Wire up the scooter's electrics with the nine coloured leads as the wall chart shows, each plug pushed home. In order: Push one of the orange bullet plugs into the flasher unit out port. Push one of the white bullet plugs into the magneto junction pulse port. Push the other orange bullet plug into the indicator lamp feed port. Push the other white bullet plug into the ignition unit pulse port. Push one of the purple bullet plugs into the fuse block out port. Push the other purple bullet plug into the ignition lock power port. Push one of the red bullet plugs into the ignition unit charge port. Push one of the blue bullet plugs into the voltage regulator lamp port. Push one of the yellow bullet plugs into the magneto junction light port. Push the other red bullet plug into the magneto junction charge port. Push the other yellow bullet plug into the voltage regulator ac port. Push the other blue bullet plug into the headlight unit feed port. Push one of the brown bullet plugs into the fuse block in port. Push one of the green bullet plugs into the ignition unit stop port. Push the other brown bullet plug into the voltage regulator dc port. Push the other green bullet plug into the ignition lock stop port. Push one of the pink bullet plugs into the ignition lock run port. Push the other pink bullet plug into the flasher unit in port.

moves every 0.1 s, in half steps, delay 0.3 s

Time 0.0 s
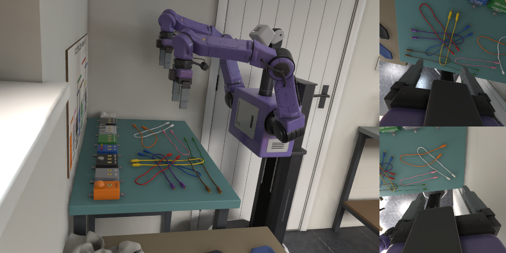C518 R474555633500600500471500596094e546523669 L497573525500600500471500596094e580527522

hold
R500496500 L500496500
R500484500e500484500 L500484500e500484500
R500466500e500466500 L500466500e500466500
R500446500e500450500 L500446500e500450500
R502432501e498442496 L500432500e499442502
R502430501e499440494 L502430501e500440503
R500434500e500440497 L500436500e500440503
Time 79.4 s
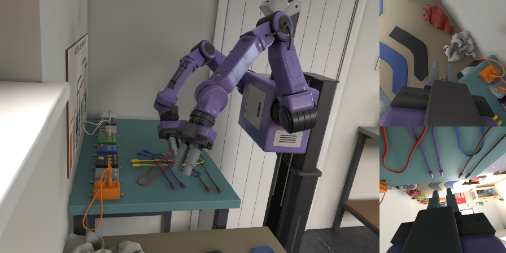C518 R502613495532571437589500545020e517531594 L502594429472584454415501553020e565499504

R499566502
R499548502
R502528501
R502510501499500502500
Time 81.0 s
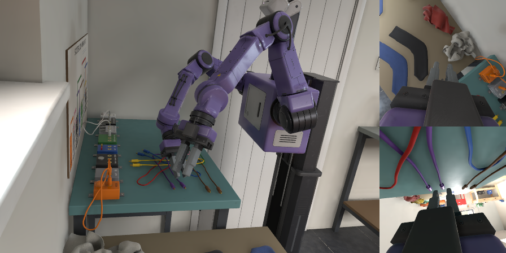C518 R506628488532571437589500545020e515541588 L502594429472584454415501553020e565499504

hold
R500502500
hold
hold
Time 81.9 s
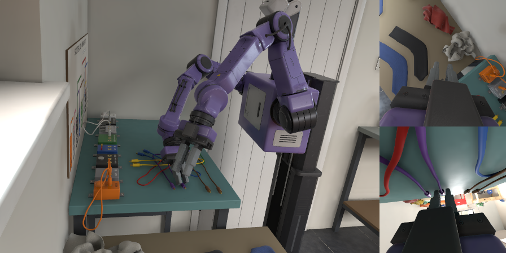C518 R507633487532570436589500545011e515545585 L502594429472584454415501553020e565499504

hold
R499478502
R499454504502500501500
R497426516504500501500
R498410534506500502500
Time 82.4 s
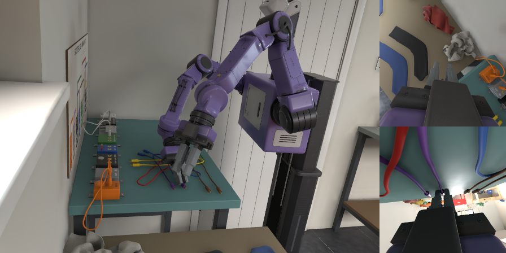C518 R507633487532570436589500545010e515545585 L502594429472584454415501553020e565499504

R494410562512500504500
R489420584515500507500
R486436602521500509500
R485448614522498510500
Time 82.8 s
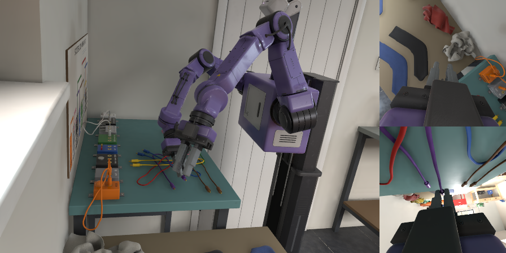C518 R507624488531571437589500545010e517538587 L502594429472584454415501553020e565499504

R483458620525498510500
R480464626527498511500
R479472627527500511500
R477478630527500511500
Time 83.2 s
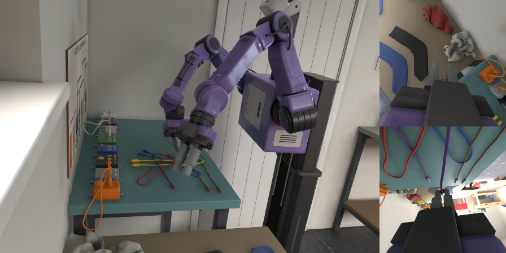C518 R505612502528578444590500544010e522523595 L502594429472584454415501553020e565499504

R474484631527500511500
R471488631528500513500
R469494630528498513500
R468498631528500513500
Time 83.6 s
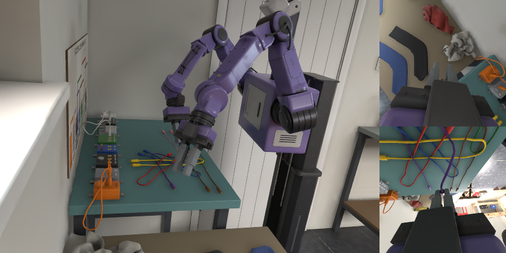C518 R502607521523586454589500545010e529512603 L502594429472584454415501553020e565499504

R467502630528500513500
R465506632527500514500e531478525
R464508630527498514500e526482521
R462508632526498513500
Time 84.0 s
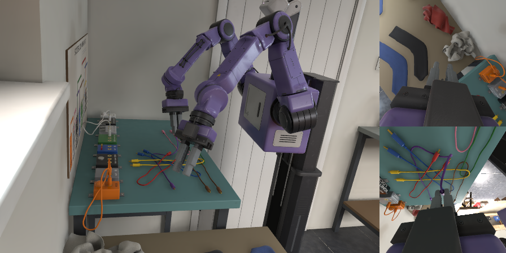C518 R497606541517593467589500545010e536506608 L502594429472584454415501553020e565499504

R461508631527500511500
R459508629528500513500
R458508628528500513500
R455506628528500513500
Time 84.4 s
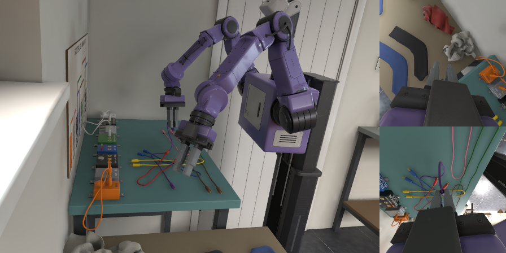C518 R492607561510597480589500545010e541503612 L502594429472584454415501553020e565499504

R453504627527500514500
R452504629527500514500
R451504627527500514500e498502499
R448502628528500513500e493504499
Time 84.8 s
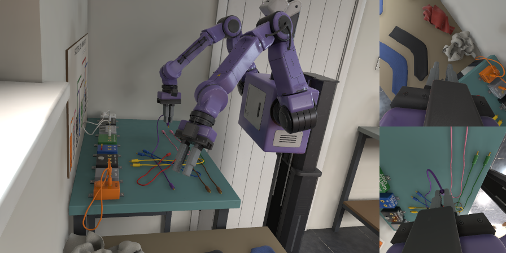C518 R486608580503600493589500545010e543501613 L502594429472584454415501553020e565499504

R446502626528500513500
R445500625528500513500
R445498625527500514500
R446494624527500514500
